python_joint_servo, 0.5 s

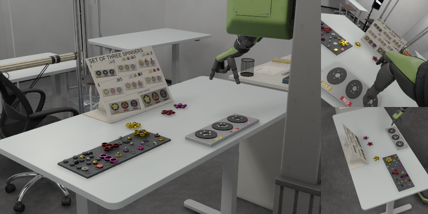R joints -53 94 102 -12 94, 379 -463 218, 0 0 -100, 100 0 0, 72, tips 15 -12 123, 16 105 124, 6 44 75, -10 40 66. Torso joints 908. Camera -377 1086 668, 54 -78 -32, -82 -57 0
arm.servo_j([-0.924, 1.636, 1.784, -0.213, 1.636])
arm.gripper.move(0.072)
arm.move_thumb(0.015, -0.012, 0.123)
arm.move_index(0.016, 0.105, 0.124)
arm.move_middle(0.006, 0.044, 0.075)
arm.move_ring(-0.010, 0.040, 0.066)
torso.move(0.908)

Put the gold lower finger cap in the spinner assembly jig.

arm.servo_j([-0.924, 1.638, 1.788, -0.217, 1.638])
arm.move_index(0.016, 0.106, 0.124)
